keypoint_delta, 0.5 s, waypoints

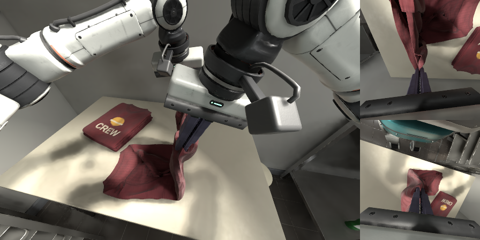R 5 230 170, -30 95 11, -95 -30 6, 4. L 17 232 385, 16 93 34, -99 13 10, 4. Base. Head 0 42. Camera 560, 0 67 74, 100 0 0

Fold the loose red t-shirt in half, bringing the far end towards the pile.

R516500498497499502506502503 L527500498499501502508500498 B500500524 E500497
